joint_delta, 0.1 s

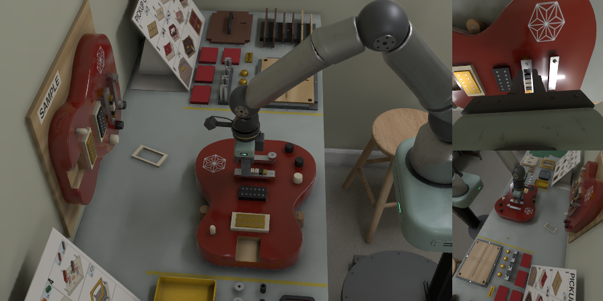R joints -24 33 -24 108 18 43 -10, 530 45 92, -1 0 -100, 0 -100 0, 19. Torso joints 506. Base. Camera 461 1102 1207, 8 -70 -70, -100 -9 -2

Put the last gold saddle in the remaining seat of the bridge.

R516474501495480523464500 B500500500
